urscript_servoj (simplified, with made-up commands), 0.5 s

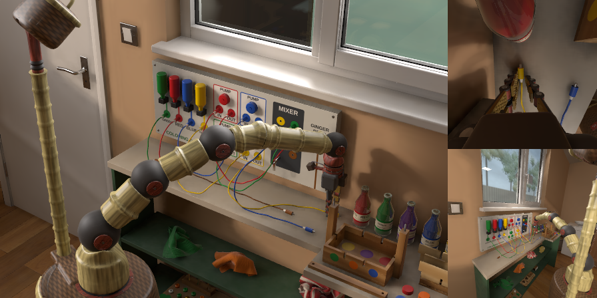R joints 13 48 10 49 3 69 47, 820 -168 21, 7 3 -100, -87 -49 -8, 19. Torso joints 17. Base. Camera -512 -1530 1346, 47 73 -50, 84 -54 0
servoj([0.2274, 0.8301, 0.1781, 0.8580, 0.0541, 1.2072, 0.8126])
rq_move(217)
set_torso([0.017])
set_base([0.000, 0.000, 0.0000])

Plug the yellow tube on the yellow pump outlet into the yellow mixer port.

servoj([0.2274, 0.8307, 0.1795, 0.8590, 0.0545, 1.2040, 0.8122])
rq_move(234)
set_base([0.000, 0.000, -0.0001])
